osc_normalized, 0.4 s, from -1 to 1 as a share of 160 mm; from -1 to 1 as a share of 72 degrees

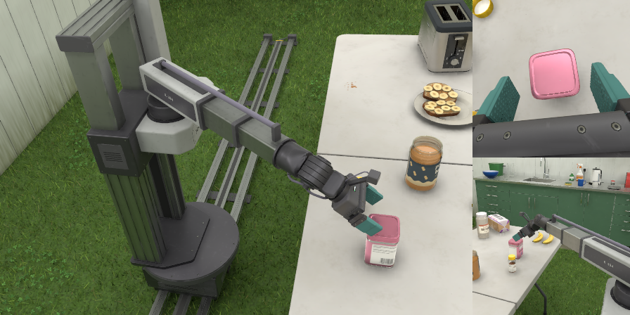R 719 -375 897, 77 0 -63, 0 -100 0, 94. Camera 669 -1218 1764, -25 73 -63, 97 24 -10

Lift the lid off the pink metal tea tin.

[0.058, 0.000, -0.067, -0.003, 0.056, 0.000, -0.99]
